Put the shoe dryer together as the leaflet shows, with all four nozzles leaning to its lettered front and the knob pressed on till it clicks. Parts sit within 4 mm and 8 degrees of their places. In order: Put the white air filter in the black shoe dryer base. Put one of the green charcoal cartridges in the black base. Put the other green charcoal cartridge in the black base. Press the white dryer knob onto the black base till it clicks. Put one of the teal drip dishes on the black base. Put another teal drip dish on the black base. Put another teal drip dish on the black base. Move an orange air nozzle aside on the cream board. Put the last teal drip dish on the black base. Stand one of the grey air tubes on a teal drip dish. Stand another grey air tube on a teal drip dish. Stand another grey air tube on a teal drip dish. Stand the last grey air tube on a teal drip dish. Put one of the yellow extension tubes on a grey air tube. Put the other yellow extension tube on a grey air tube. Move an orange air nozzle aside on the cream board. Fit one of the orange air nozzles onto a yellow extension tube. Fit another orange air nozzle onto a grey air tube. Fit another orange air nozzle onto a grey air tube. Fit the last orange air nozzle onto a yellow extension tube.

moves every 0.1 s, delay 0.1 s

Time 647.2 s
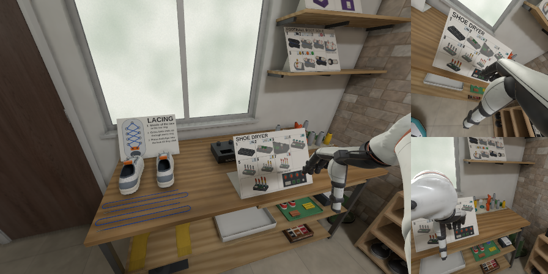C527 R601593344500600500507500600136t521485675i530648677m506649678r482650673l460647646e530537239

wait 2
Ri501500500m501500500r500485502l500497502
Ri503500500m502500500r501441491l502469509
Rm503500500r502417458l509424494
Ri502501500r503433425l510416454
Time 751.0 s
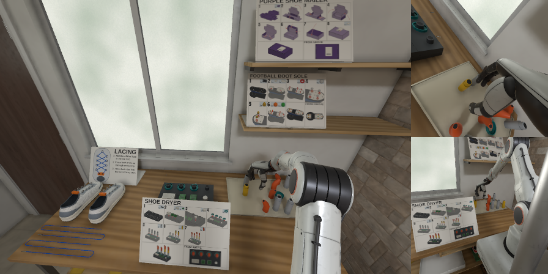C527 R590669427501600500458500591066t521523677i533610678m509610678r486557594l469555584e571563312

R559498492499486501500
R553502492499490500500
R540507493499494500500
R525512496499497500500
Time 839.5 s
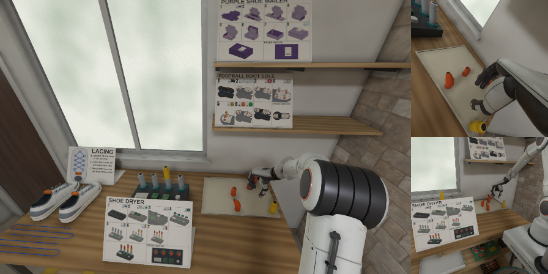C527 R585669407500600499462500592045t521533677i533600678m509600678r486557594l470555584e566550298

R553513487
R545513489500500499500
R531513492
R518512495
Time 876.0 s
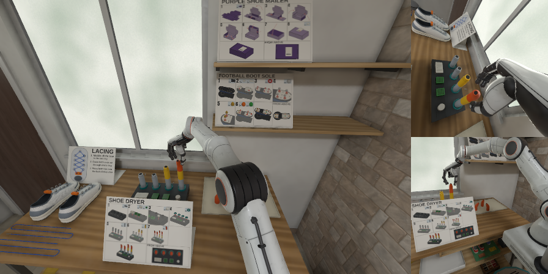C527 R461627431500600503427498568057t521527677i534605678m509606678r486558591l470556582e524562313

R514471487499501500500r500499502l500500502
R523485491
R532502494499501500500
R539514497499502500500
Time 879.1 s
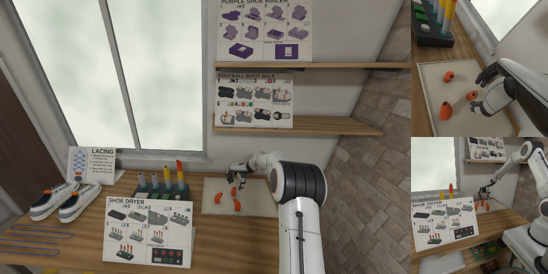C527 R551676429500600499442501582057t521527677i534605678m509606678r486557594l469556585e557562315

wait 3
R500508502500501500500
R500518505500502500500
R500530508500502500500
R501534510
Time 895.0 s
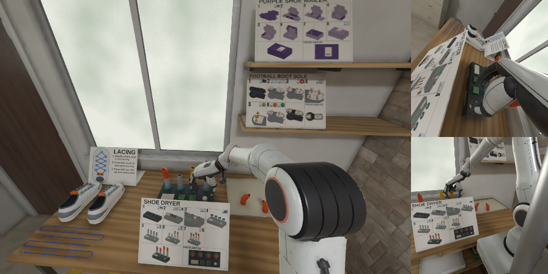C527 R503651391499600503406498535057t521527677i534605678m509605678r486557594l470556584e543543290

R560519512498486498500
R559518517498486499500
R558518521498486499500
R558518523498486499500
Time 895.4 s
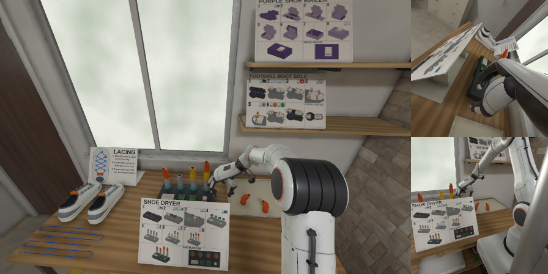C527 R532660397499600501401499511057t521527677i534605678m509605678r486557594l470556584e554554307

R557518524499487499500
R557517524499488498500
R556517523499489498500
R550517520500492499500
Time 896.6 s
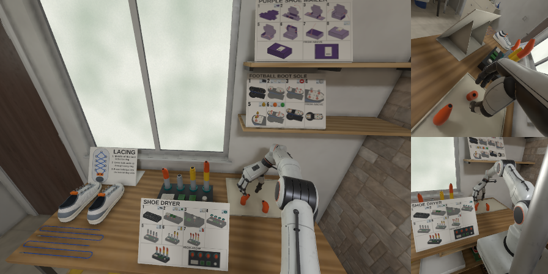C527 R572676414500600499401500486057t521527677i534605678m509605678r486557594l470556584e571587329

hold
R499500500
hold
hold
hold
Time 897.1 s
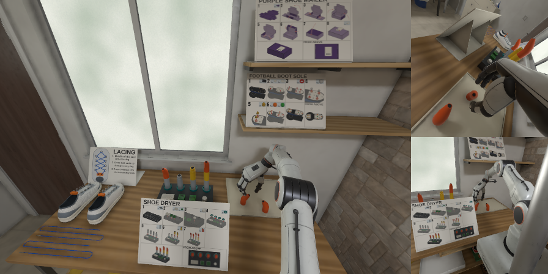C527 R571676415500600499401500486057t521527677i534605678m509605678r486557594l470556584e571588329

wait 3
R497508500500499500500
R495518502500498500500
R492529504
R491533505
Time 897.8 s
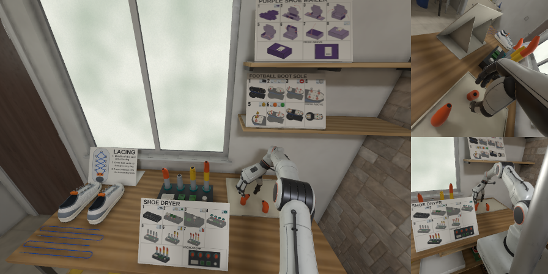C527 R569683416500600499401500484057t521527677i534605678m509605678r486557594l470556584e571592332

R490535504
R491531504
R493524503
R496516502
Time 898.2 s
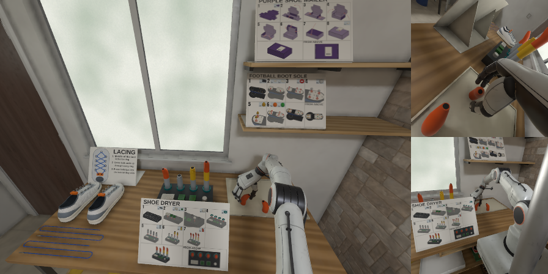C527 R566696417500600498401500484057t521527677i534605678m509605678r486557594l470556584e570599334

R498507500
R499502499
hold
hold
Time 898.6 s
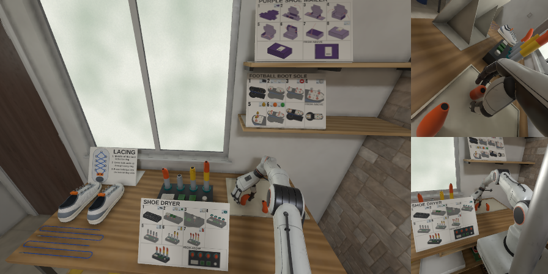C527 R565699418500600499401500484057t521527677i534605678m509605678r486557594l470556584e569601335

Rt500503500i500498500m500498500
Rt500506500i500496500m500496500
Rm500496501
Rt500505500i500496501m500496501
Rt500504500i500496500m500495500
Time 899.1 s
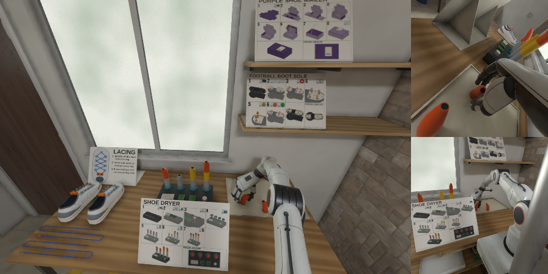C527 R565699418500600499401500484048t521532677i534602678m509602678r486557594l470556584e569601335

Rt500504500i500495500m500494500
Rt500505500i500494500m500494500
Rt500505500m500494500
Rt500505500i500495500m500494500
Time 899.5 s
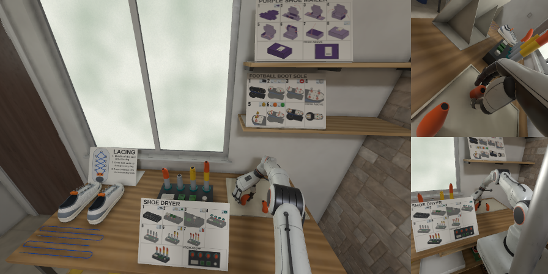C527 R565699418500600499401500484035t522538677i534595678m509594678r486557594l470556584e569601335

Rt500505500i500494500m500494500
Rt499500500i500494500m500500499
Ri500494500m500500499
Rt500506498i500499499m500495498
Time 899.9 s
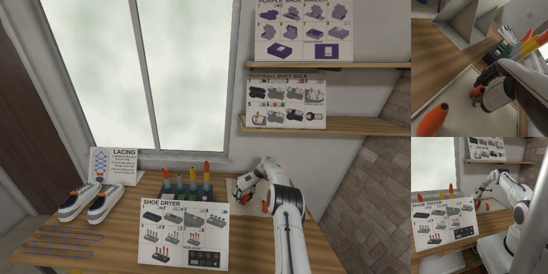C527 R565699418500600499401500484030t522540677i534589678m509592679r486557594l470556584e569601335

Rt501513497i499498498m500493498r500501497l500500497
R500497499t502515497i499497498m500492498r500500496l501500496
R500486499t501513497i499495499r500500496l501501496
R498472498r500500496l501501496
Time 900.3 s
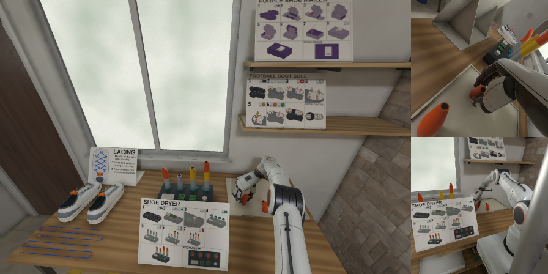C527 R565699418500600499401500484027t522541677i534589678m509591678r486557591l470556582e569601335

R491461495i499494499m499491497r500500496
R481457490500502500500t500513497i499494498r500501496l500501497
R470460485500506500500r500501496l500501497
R463464481500510500500t501515496i499493498m500491496r499501496l500501497
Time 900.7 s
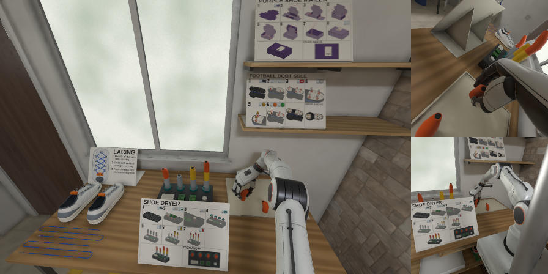C527 R560682415501600500401501487027t522542677i534589678m509591679r486558586l470557577e565582328

R458467478499512500500t501516496m500490496r499501496l500501497
R455466476499515501500l500501497
R452466475500516501500r500502498l500501498
R450465475500517501500
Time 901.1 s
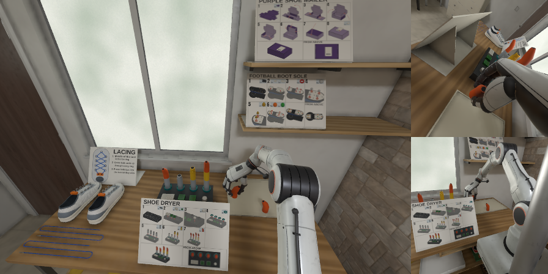C527 R541668406501600499400501507026t522542677i534588678m509590678r486559581l469559573e555560313

R448465479500517501500
R447465484500518501500r499502499
R445466490500518501500
R444467498501517501500
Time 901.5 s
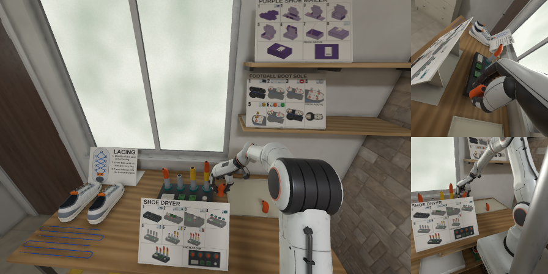C527 R518653398501600499406501534026t522542677i534588678m509590678r485561580l469559572e546546296

R444469509501517501500
R445471519501517501500
R447475529501517501500
R450478537501518501500
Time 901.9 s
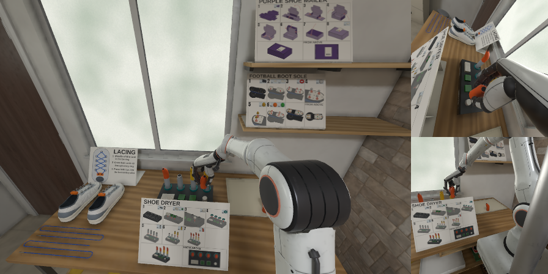C527 R494641404501600499418502557026t522542677i534588678m509590678r485561580l469559572e538545294

R453481542501518501500
R455483545502516501500
R459487544503514501500
R463494541502512500500
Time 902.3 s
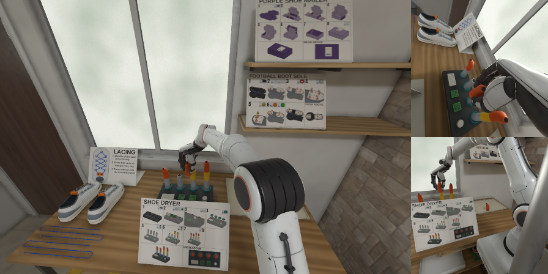C527 R473634422500600497435502576026t522542677i534588678m509590678r485561580l469559572e528554305

R469504535502508500500
R477519526503504500500
R486531518503502501500
R494541510502501501500
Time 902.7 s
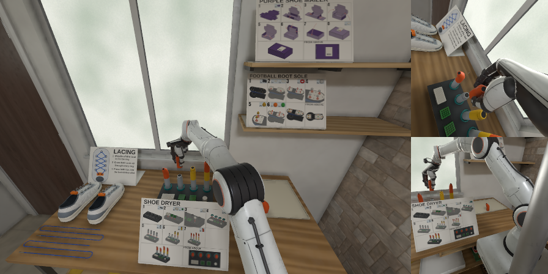C527 R462636434501600498443502582026t522542677i534588678m509590678r485561580l469559572e522564314

R499541505
R501532501
R502518499
R503507499
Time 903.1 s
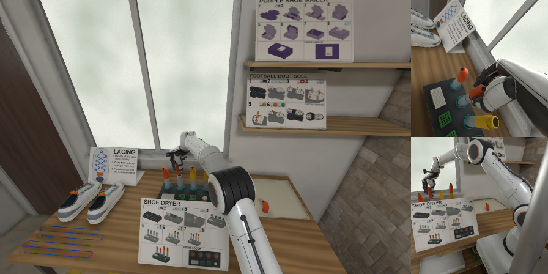C527 R459653437500600499444501583026t522542677i534588678m509590678r485561580l469559572e520569318

Rt500514496i499494498r500500499
Rt499511498i499496499m500492497
hold
hold
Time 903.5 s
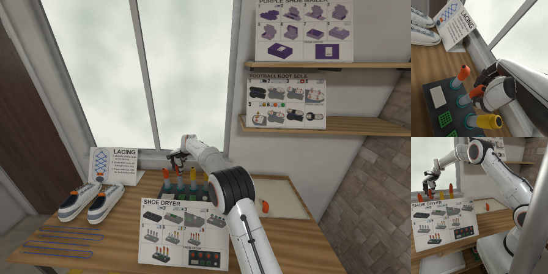C527 R459654437500600499444500583027t522541677i534588678m509590678r485561579l469559572e520569318

hold
R502499499
hold
hold
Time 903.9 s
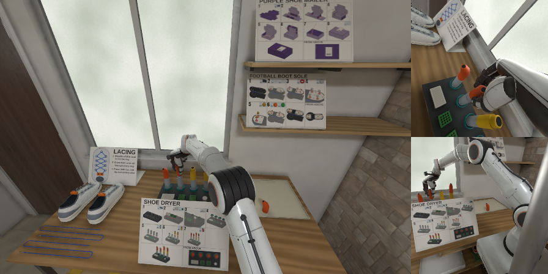C527 R460654437500600499444500583027t522541677i534588678m509590678r485561579l469559572e520569318

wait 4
R501500499501500500500
R501502498503499500500
R501503498504499500500
R501503499503499500500
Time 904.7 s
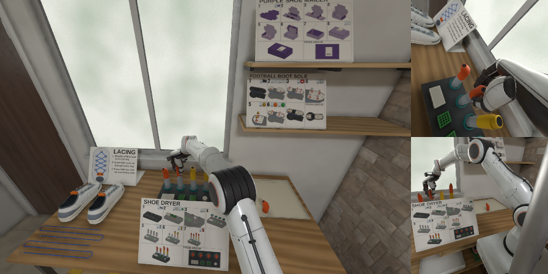C527 R460656437500600503443498582027t522541677i534588678m509590678r485561579l469559572e520568317

R501503499
R501504499
R502504499
R501504499
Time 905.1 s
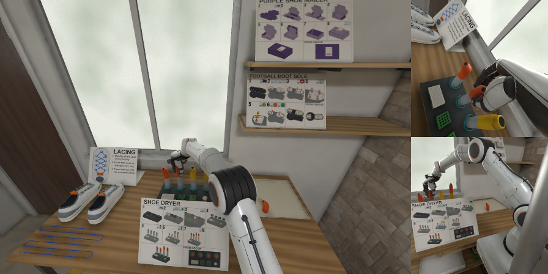C527 R460658437500600504443497582027t522541677i534588678m509590678r485561579l469559572e520568317

R501503499
R501503499
R501504499
R501504499
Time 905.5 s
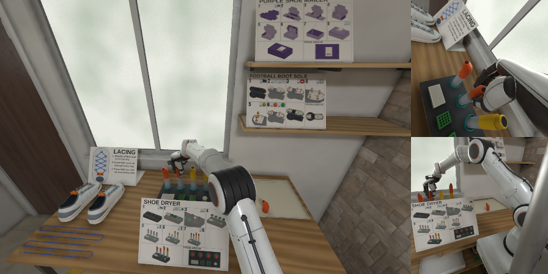C527 R460660437500600504443497582027t522541677i534588678m509590678r485561579l469559572e520569318

R501504498
R501504498
R501503499
hold
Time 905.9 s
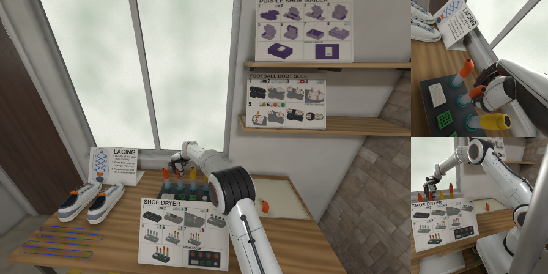C527 R460662437500600504443497582027t522541677i534588678m509590678r485561579l469559572e520569318

Rt501512497
hold
hold
Rt500506498i500498499m500496498
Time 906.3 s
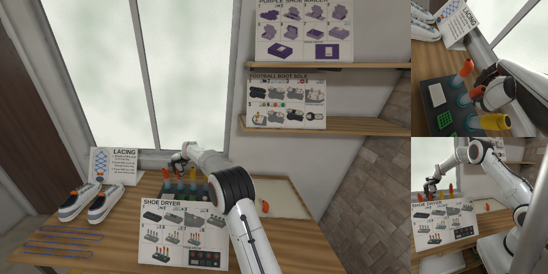C527 R460662437500600504443497582027t522541677i534589678m509590678r485561579l469559572e520569318

Rt499500500i500499500m500499500
Rt500499500i500501500m500501500
Rt500499500i500502500m500502500
Rt500498500i500503500m500502500
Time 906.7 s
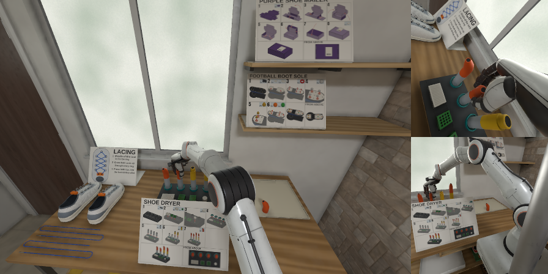C527 R460662437500600504443497582030t522539677i534589678m509592679r485561579l469559572e520569318

Rt500497500i500503500m500503500
Rt500493500i500508500m500507500r500497504l501498504
Rt500489499i500513500m500512499r501496505l500498504
Ri500511500r500498508l501497508
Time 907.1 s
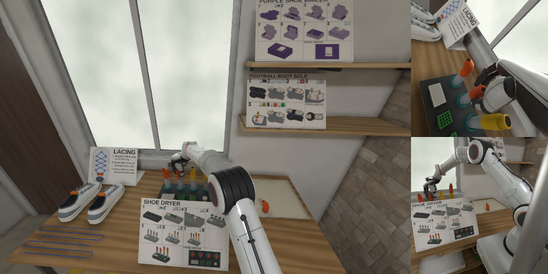C527 R460662437500600504443497582046t522532677i534599678m509600678r486558583l469557575e520569318

R501496498r500499505
R501485495r500500504l501500504
R500472490r500500503l501500502
R500456485r500500503l500500503
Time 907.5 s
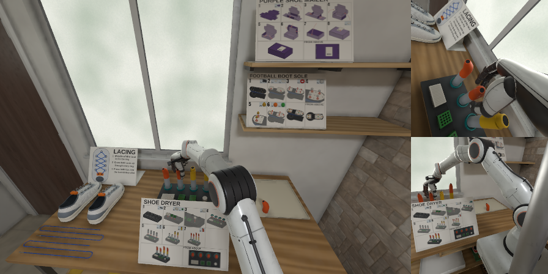C527 R460656435500600504443497582057t522527676i534605678m509606678r486557589l470556581e520566315

R501447482r500500503
R506444479500501500500r500500503l500500502
R512451475499503500500
R523463472499506500500l501500501
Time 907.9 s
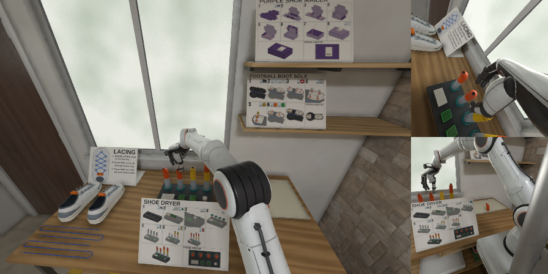C527 R462635427499600505445496583057t522527676i534605678m509606678r486557593l469556584e524554305

R533476471499509500500
R545489468498513500500
R553499466498516500500
R557504465498518500500
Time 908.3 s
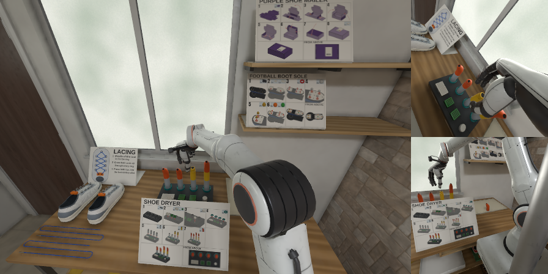C527 R477629416499600504458496591057t522527676i534605678m509606678r486557594l470556585e530545292

R557506467498519499500
R559508469498519499500
R561510472498519499500
R562512477498519499500
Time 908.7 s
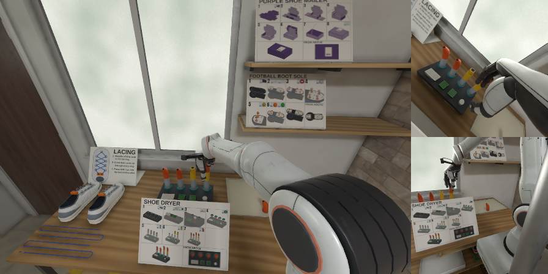C527 R504632402498600504489496599057t522527676i534605678m509606678r486557594l470556585e540537272

R563514482498520499500
R564517487498520499500
R564519491498520498500
R564522496498520498500
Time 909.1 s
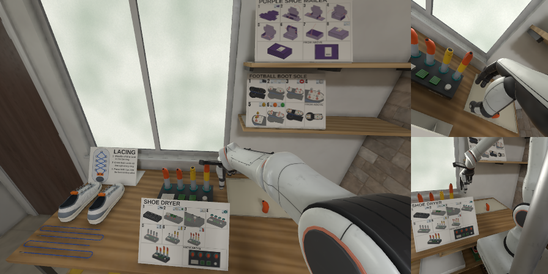C527 R531639396498600503519498598057t522527676i534605678m509606678r486557594l470556585e543535266

R562522501498519499500
R562524506498519499500
R562525508499520498500
R562526509499520498500
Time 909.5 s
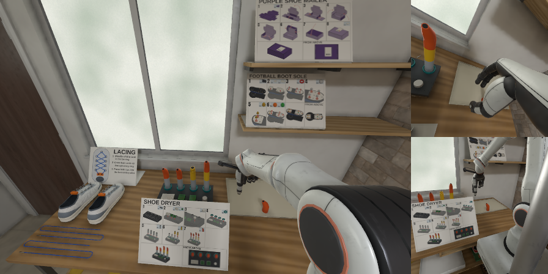C527 R557649398498600500546501589057t522527676i534605678m509606678r486557594l470556585e545537274

R561525510499518498500
R560528510500516498500
R556532508500513498500
R542535506500508498500
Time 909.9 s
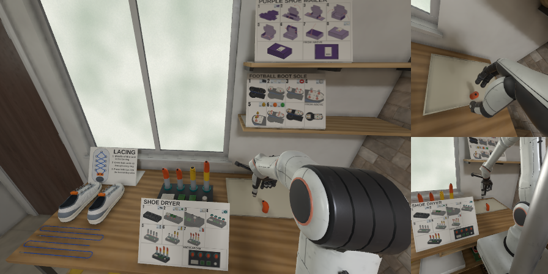C527 R581662402498600499565502576057t522527676i534605678m509606678r486557594l470556585e551542287

R528535504501504498500
R514531501
R504523500
R500512499
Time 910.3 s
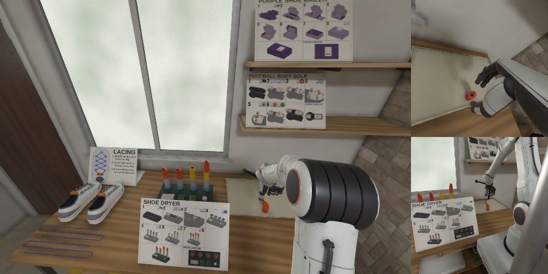C527 R589675403499600499567501574057t522527676i534605678m509606678r486557594l470556585e554546296

hold
hold
hold
hold
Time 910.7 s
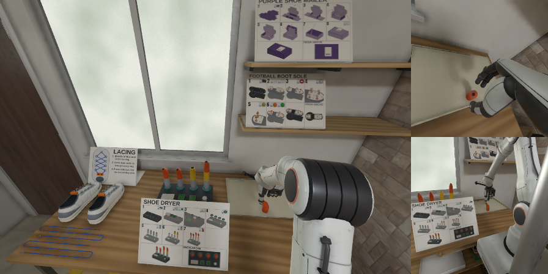C527 R589676403500600500567500574057t522527676i534605678m509606678r486557594l470556585e554546296

hold
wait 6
R502508501
R506519502
R509529502
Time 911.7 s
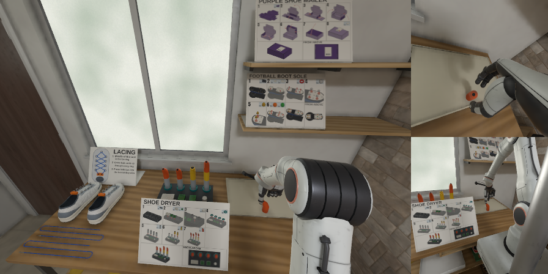C527 R589677404500600500567500574057t522527676i534605678m509606678r486557594l470556585e554547298

R511533502
R511533501
R510530501
R508524501
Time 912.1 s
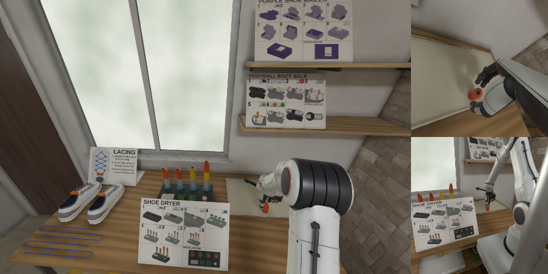C527 R594693405499600499567501574057t522527676i534605678m509606678r486557594l470556585e559555308

R506516500
R503506500
hold
hold
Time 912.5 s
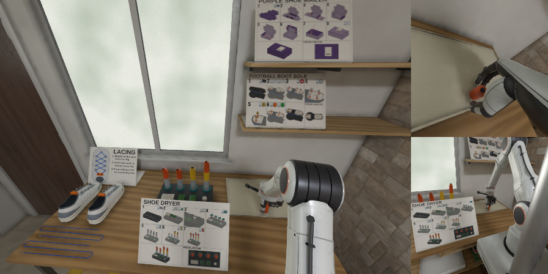C527 R596699405499600500567501574057t522527676i534605678m509606678r486557594l470556585e560558310

hold
Rt500502500i499497500m500497500
Rt500504500i499495500m500495500
Ri500495500m500495500
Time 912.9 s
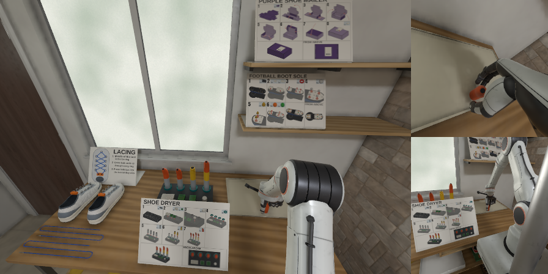C527 R596699405500600500567500574054t522528676i534603678m509604678r486557594l470556585e560558310

Rt499504500i500495500m500495500
Ri500495500m500495500
Rt500503500i500495500m500495500
Rt500503500i500495500m500495500
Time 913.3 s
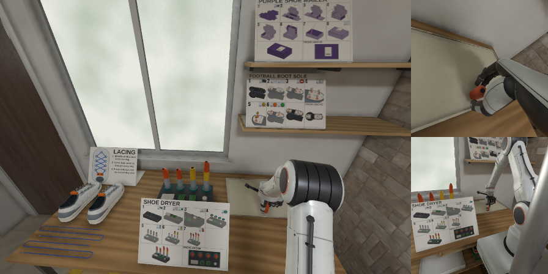C527 R596699405500600500567500574043t521532676i533596678m509597678r486557594l470556585e560558310

Rt500503500i500495500m500495500
Rt500503500i500495500m500495500
Rt500504500i500495500m500495500
Rt500504500i500495500m500495500
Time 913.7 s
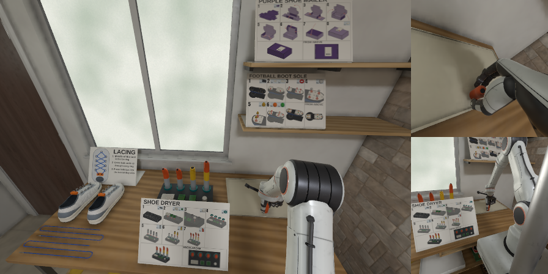C527 R596699405500600500567500574035t521535676i534591678m509592678r486557594l470556585e560558310

Rt500504500i500495500m499500500
Rt500501500i500499500m500499500
Rt500506499i499498499m500497499r500500499l500500499
Rt501511498i499496498m500494498r500500496l501500496
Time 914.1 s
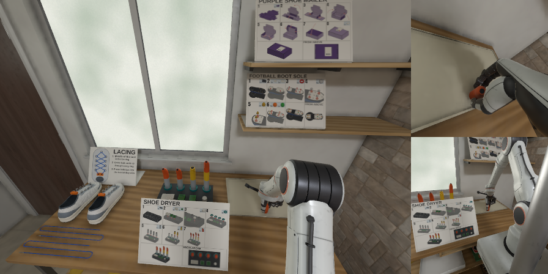C527 R596699405500600500567500574030t521537677i534587678m509589678r486557593l470556585e560558310

Ri499495498
R500497499t500511498i499494499m500494498r500500496l501501496
R500486499r500500496l501501496
R498471500r500500496
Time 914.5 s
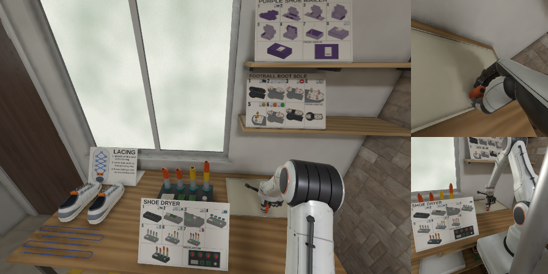C527 R596697405500600500567500574028t521538677i533587678m509588678r486557588l470557579e560556309

R490457504500498500500i499494498m500493498r500501496l500501497
R481451508500496500500r500501496l500500497
R470450514499491500500t501513497i499494498m499493497r499501496l500501497
R461452519499487500500t501515497i499493498m499492497r499501496l500501497
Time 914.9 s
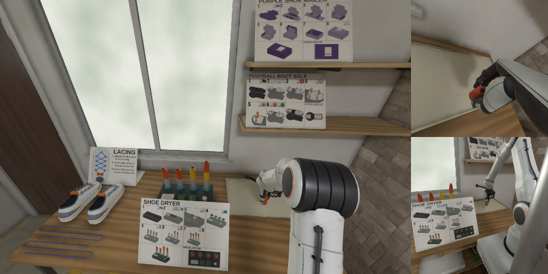C527 R590680408500600501564499577027t521538677i533586678m509588678r486558583l470557576e556551302

R456453522499483500500t501515496
R455455522499481501500r500502498l500501498
R454456522500479501500
R454456521500479501500
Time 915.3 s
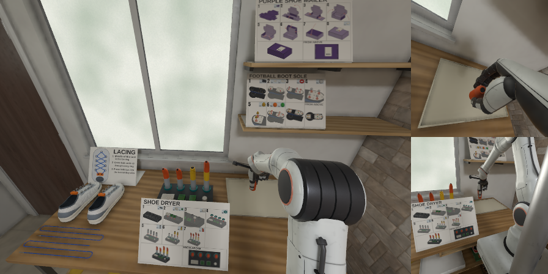C527 R572661418501600499543500590027t521539676i534586678m509588678r486559580l469559573e551546296

R453456520500480501500r499502499
R452458519500480502500
R451459518500480502500
R449459516500479502500
